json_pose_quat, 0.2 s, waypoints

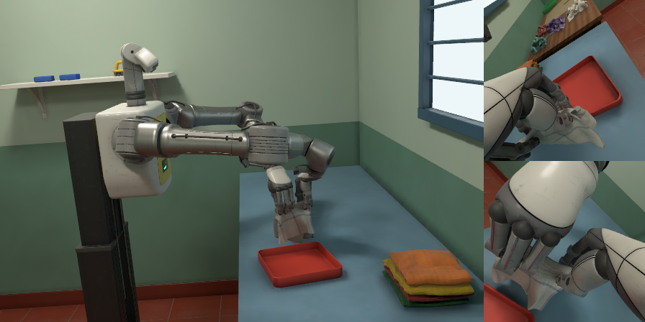R 587 25 953, -1 2 -100, -27 96 2, 0, tips 18 45 132, 25 61 135, 7 62 135, -12 57 131. L 502 -2 953, 6 1 -100, -34 94 -2, 1, tips 18 -45 132, 24 -62 134, 6 -63 134, -11 -61 132. Base. Camera 411 -1550 1482, -2 98 -22, 100 0 -7
{"right": {"position": [0.587, 0.025, 0.953], "rotation": [0.002, 0.136, -0.991, -0.009], "gripper": 0.000, "thumb": [0.018, 0.045, 0.132], "index": [0.025, 0.061, 0.135], "middle": [0.007, 0.062, 0.135], "ring": [-0.012, 0.057, 0.131]}, "left": {"position": [0.502, -0.002, 0.953], "rotation": [0.031, -0.172, 0.985, -0.003], "gripper": 0.001, "thumb": [0.018, -0.045, 0.132], "index": [0.024, -0.062, 0.134], "middle": [0.006, -0.063, 0.134], "ring": [-0.011, -0.061, 0.132]}, "base": [0.000, 0.000, 0.000]}

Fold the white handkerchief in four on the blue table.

{"right": {"position": [0.589, 0.029, 0.952], "rotation": [0.003, 0.141, -0.990, -0.005], "thumb": [0.018, 0.051, 0.130], "index": [0.024, 0.058, 0.133], "middle": [0.007, 0.059, 0.134], "ring": [-0.012, 0.058, 0.131]}, "left": {"position": [0.503, 0.001, 0.952], "rotation": [0.030, -0.177, 0.984, -0.004], "gripper": 0.000, "thumb": [0.018, -0.051, 0.130], "index": [0.024, -0.059, 0.133], "middle": [0.006, -0.062, 0.134], "ring": [-0.011, -0.060, 0.132]}, "base": [0.001, 0.001, 0.000]}
